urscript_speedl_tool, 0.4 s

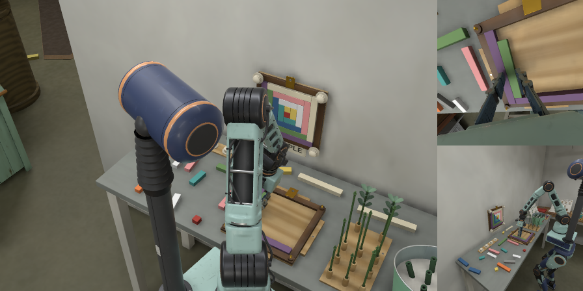R 90 1154 1043, -16 98 10, 83 19 -53, 31. Base. Camera 1205, -2 65 76, 100 3 0

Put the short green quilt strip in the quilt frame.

speedl(in_tool([0.000, -0.002, -0.018, 0.00, 0.00, 0.00]), a=5)
rq_move(198)
set_base([0.000, 0.000, 0.000])
